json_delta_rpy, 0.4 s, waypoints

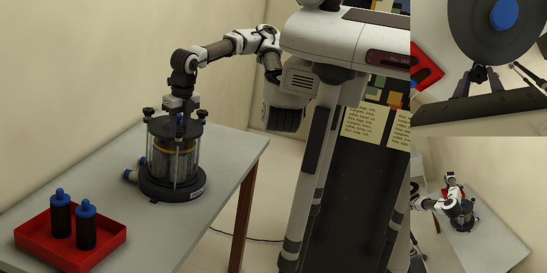R 542 32 260, 1 -1 -100, -44 -90 0, 38. Base. Camera -6 1224 880, 32 -84 -43, -91 -40 9

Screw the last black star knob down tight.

{"arm": {"position": {"x": -0.1, "y": -0.1, "z": 0.0}, "rotation": {"roll": 0.7, "pitch": -0.3, "yaw": -55.1}, "grip": 0.25}}
